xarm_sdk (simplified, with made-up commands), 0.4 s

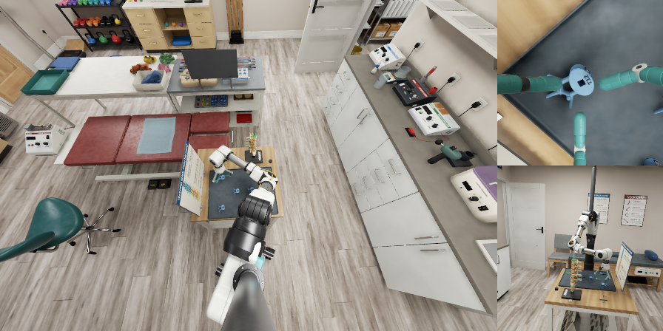R 382 -503 829, 0 0 -100, -74 67 0, 47, tips 0 -30 167, 26 15 167, -26 15 167. Base. Head -69 61. Camera -4 -72 2030, 17 -44 -88, -94 -35 0
arm.set_servo_cartesian([381.8, -502.5, 828.6, 180.0, 0.0, -132.3])
arm.set_gripper_position(226)
arm.move_thumb(0.0, -29.6, 167.0)
arm.move_index(25.6, 14.9, 167.0)
arm.move_middle(-26.1, 14.5, 167.2)
base.move(0.0, 0.0, 0.0)
head.move(-69.2, 61.4)

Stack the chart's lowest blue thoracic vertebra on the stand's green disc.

arm.set_servo_cartesian([381.4, -503.5, 792.2, 179.9, -0.2, -133.1])
arm.set_gripper_position(225)
arm.move_thumb(0.0, -29.0, 166.8)
arm.move_index(25.6, 15.0, 166.9)
arm.move_middle(-26.1, 14.1, 167.1)
base.move(-0.3, -0.1, 0.0)
